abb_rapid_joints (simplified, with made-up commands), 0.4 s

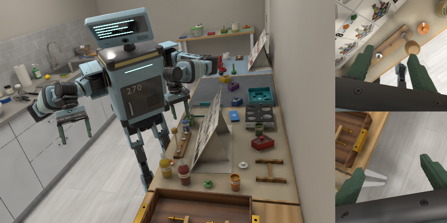R joints 84 70 -50 109 -116 87 43, 518 -438 1199, 63 -13 -77, -19 -98 1, 90. L joints 98 18 -77 91 -97 100 66, 479 46 1096, 9 0 -100, -11 -99 -1, 56. Torso joints 505. Base. Camera 1475 -412 1682, -83 33 -45, 44 88 -17
T_ROB_R: MoveAbsJ [83.9,70.2,-49.8,109.4,-116.5,87.0,42.5], v10, fine, tool0;
T_ROB_R: g_MoveTo 89.9;
T_ROB_L: MoveAbsJ [98.3,17.5,-77.4,90.6,-97.2,100.2,65.6], v10, fine, tool0;
T_ROB_L: g_MoveTo 55.7;
Set_torso [505.2];
Set_base [0.0,0.0,0.0];

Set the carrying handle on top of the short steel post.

T_ROB_L: MoveAbsJ [96.6,10.1,-80.6,82.5,-94.6,98.5,65.7], v150, fine, tool0;
Set_base [0.0,-0.1,0.0];
